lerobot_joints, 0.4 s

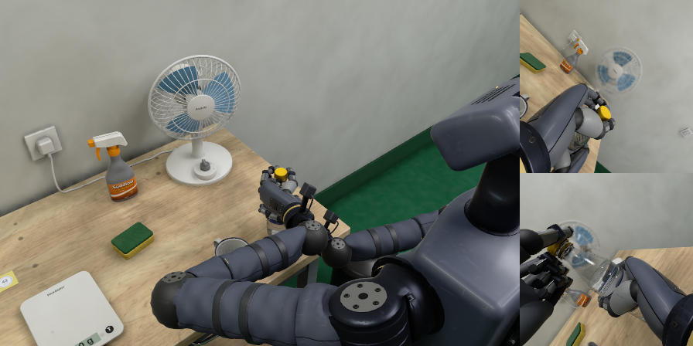R joints 27 20 -71 98 119 65 2, 562 8 971, 77 64 2, 64 -77 3, 12, tips 14 28 122, 21 60 123, 4 49 123, -12 55 119, -28 92 108. L joints 68 31 -101 122 155 77 4, 535 -27 1085, 58 -81 -9, -81 -59 0, 8, tips 16 -34 123, 16 -64 123, 6 -49 65, -10 -43 56, -22 -41 51. Torso joints 751. Camera -119 570 1849, 59 -47 -66, -62 -78 0
{"right_j1.pos": 27.0, "right_j2.pos": 20.0, "right_j3.pos": -70.8, "right_j4.pos": 98.0, "right_j5.pos": 119.0, "right_j6.pos": 64.9, "right_j7.pos": 1.7, "right_grip.pos": 13, "right_thumb_x.pos": 14.0, "right_thumb_y.pos": 27.7, "right_thumb_z.pos": 121.6, "right_index_x.pos": 20.8, "right_index_y.pos": 60.2, "right_index_z.pos": 123.0, "right_middle_x.pos": 4.5, "right_middle_y.pos": 49.3, "right_middle_z.pos": 123.1, "right_ring_x.pos": -12.1, "right_ring_y.pos": 54.7, "right_ring_z.pos": 119.2, "right_little_x.pos": -28.0, "right_little_y.pos": 92.4, "right_little_z.pos": 108.1, "left_j1.pos": 68.4, "left_j2.pos": 30.7, "left_j3.pos": -100.6, "left_j4.pos": 121.6, "left_j5.pos": 155.2, "left_j6.pos": 77.2, "left_j7.pos": 4.0, "left_grip.pos": 8, "left_thumb_x.pos": 16.2, "left_thumb_y.pos": -33.6, "left_thumb_z.pos": 123.2, "left_index_x.pos": 16.3, "left_index_y.pos": -64.0, "left_index_z.pos": 123.3, "left_middle_x.pos": 6.1, "left_middle_y.pos": -48.7, "left_middle_z.pos": 64.6, "left_ring_x.pos": -10.2, "left_ring_y.pos": -43.4, "left_ring_z.pos": 55.6, "left_little_x.pos": -21.9, "left_little_y.pos": -41.4, "left_little_z.pos": 50.7, "t1.pos": 751.4}

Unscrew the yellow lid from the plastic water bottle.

{"right_j1.pos": 27.0, "right_j2.pos": 20.2, "right_j3.pos": -70.6, "right_j4.pos": 98.5, "right_j5.pos": 119.7, "right_j6.pos": 64.7, "right_j7.pos": 1.5, "right_grip.pos": 0, "right_thumb_x.pos": 16.8, "right_thumb_y.pos": 52.6, "right_thumb_z.pos": 114.3, "right_index_x.pos": 20.5, "right_index_y.pos": 50.4, "right_index_z.pos": 120.4, "right_middle_x.pos": 4.6, "right_middle_y.pos": 45.7, "right_middle_z.pos": 121.7, "right_ring_x.pos": -11.2, "right_ring_y.pos": 52.4, "right_ring_z.pos": 117.9, "right_little_x.pos": -27.3, "right_little_y.pos": 92.2, "right_little_z.pos": 107.9, "left_j1.pos": 68.2, "left_j2.pos": 32.2, "left_j3.pos": -100.7, "left_j4.pos": 123.0, "left_j5.pos": 154.6, "left_j6.pos": 76.9, "left_j7.pos": 4.0, "left_grip.pos": 43, "left_thumb_x.pos": 15.3, "left_thumb_y.pos": -9.6, "left_thumb_z.pos": 123.4, "left_index_x.pos": 15.3, "left_index_y.pos": -87.4, "left_index_z.pos": 124.7, "left_middle_x.pos": 6.1, "left_middle_y.pos": -46.0, "left_middle_z.pos": 69.7, "left_ring_x.pos": -10.2, "left_ring_y.pos": -41.3, "left_ring_z.pos": 60.8, "left_little_x.pos": -20.9, "left_little_y.pos": -39.4, "left_little_z.pos": 54.7, "t1.pos": 751.6}
